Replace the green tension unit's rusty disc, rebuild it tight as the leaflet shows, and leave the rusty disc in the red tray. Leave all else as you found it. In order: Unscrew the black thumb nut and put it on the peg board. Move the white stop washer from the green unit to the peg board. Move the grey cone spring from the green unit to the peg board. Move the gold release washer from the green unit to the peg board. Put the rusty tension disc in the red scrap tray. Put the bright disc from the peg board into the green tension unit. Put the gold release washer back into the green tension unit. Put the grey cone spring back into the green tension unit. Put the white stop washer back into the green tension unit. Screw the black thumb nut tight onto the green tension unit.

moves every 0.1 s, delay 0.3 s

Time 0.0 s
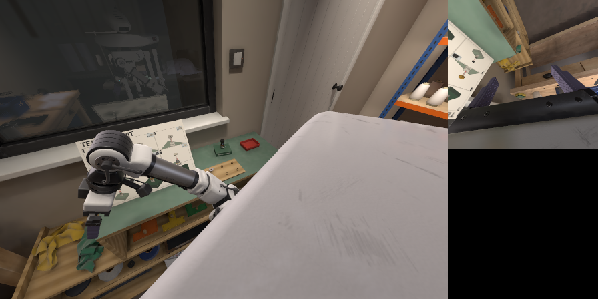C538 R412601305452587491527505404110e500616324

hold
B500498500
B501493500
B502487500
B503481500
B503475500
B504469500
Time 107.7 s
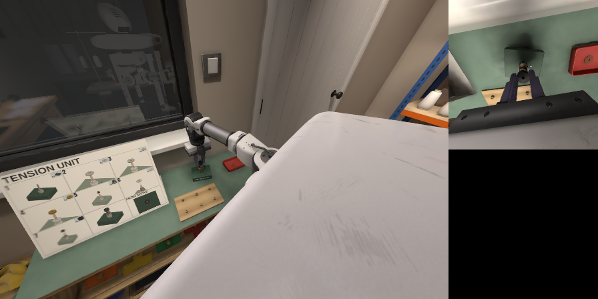C539 R470634387500600500584500554024e531573320

R500501500500504500500
R500501500500523499500
R500501500500543499500
R500501500501552500500
R500501500501554500500
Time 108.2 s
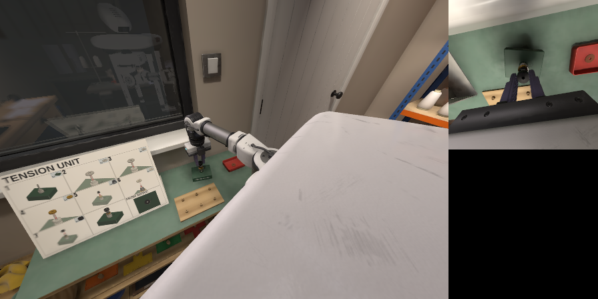C539 R470634387500600500587500549024e531574320

R500501501500555500500
R500501501500555500500
R500501501500554500500
R500501501500554500500
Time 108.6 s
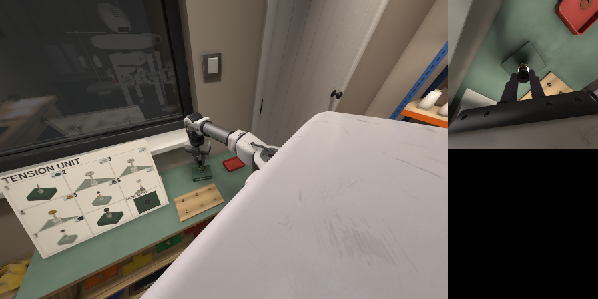C539 R470634387500600500596500473023e531572320

R501501501500555500500
R501501501500555500500
R501501501500554500500
R501501501500554500500
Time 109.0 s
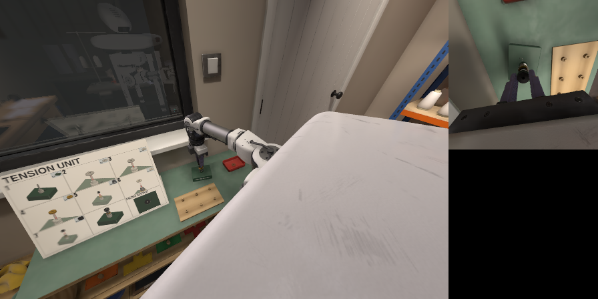C539 R470634387500600500546500411023e531570320

R501501501500555500500
R501501500500555499500
R501501500500554499500
R501501500500554500500
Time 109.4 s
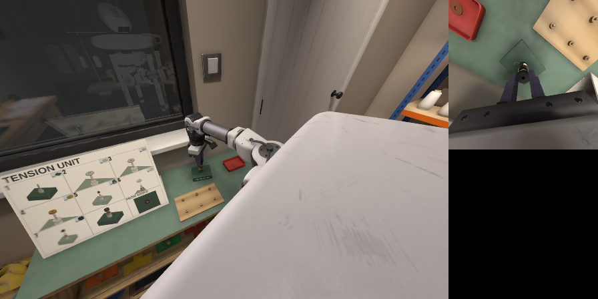C539 R470634387500600500467500406023e531568319

R501501500500555500500e499497500
R501501500500555499500
R501501500500554500500
R501501500500554500500
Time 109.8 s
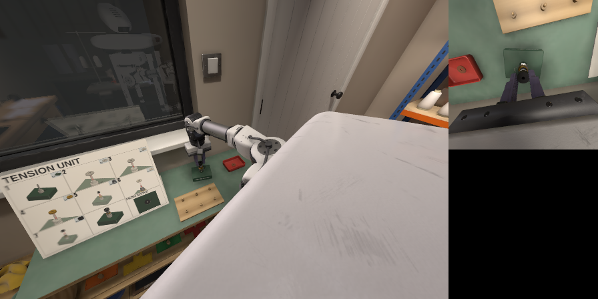C539 R470635387500600500408500460023e530564319

R501501500500555500500
R500501500500555500500
R500501500499554500500
R500501500499554500500
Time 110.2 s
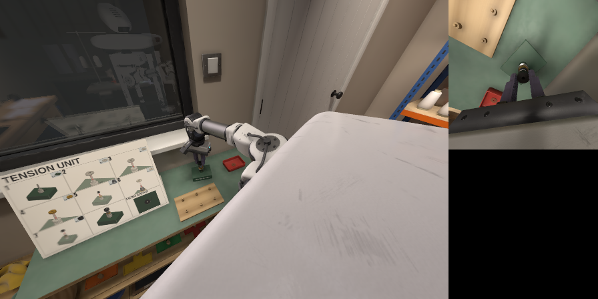C539 R470634387500600500408500540023e529562319

R500501500500555500500
R500501500500555500500
R500501500500554500500
R500501500500550500514
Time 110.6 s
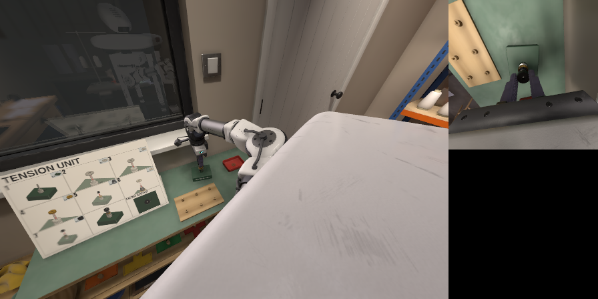C539 R470634387500600500467500594023e527558318

R500501500500532500508
hold
hold
hold
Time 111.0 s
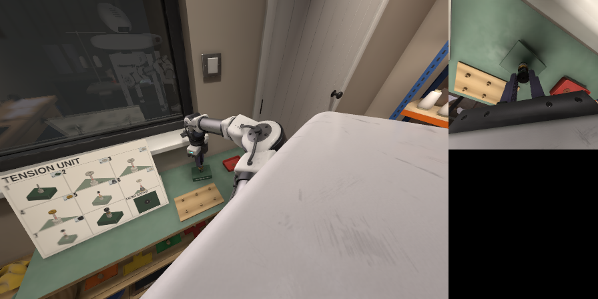C539 R470634387500600500540500592023e525553318

R500500500500500500500
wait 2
R500499500500477500500
R500499500500453500500
R500500500500445500500
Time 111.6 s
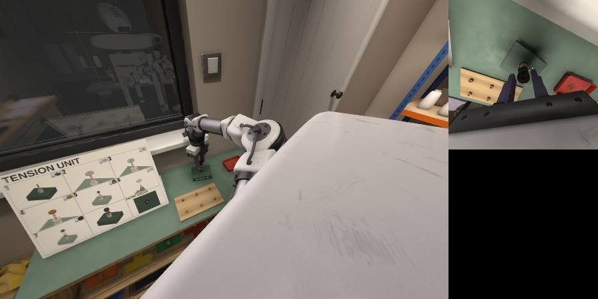C539 R470635386500600500544500590031e525553318

R500500500500445500500
R500500500500445500500
R501500500500445500500
R501500500500444500500
